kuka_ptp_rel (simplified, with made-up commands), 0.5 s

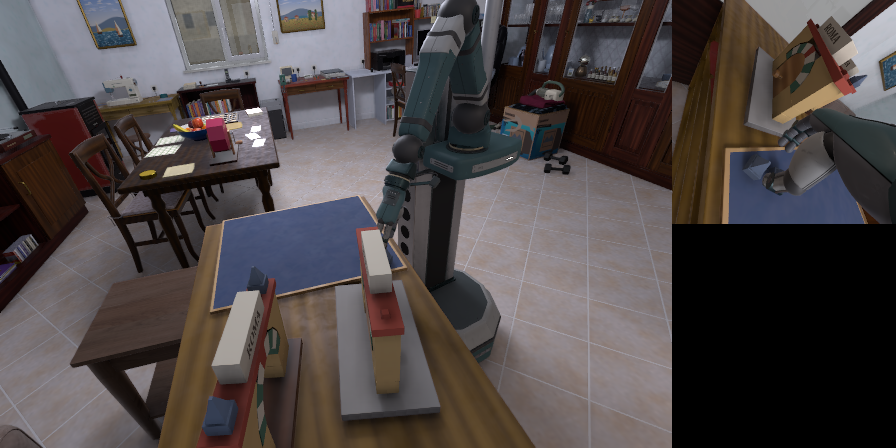R joints 67 25 121 -4 -13, 272 -478 88, -12 -8 -99, 55 -83 0, 46, tips 15 17 124, 21 78 126, 4 77 125. Torso joints 636. Base. Camera 861 -870 589, -78 34 -53, 45 89 -9

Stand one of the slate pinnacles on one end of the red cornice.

PTP_REL {A1 -0.04, A2 7.03, A3 -0.10, A4 -7.14, A5 -0.23}
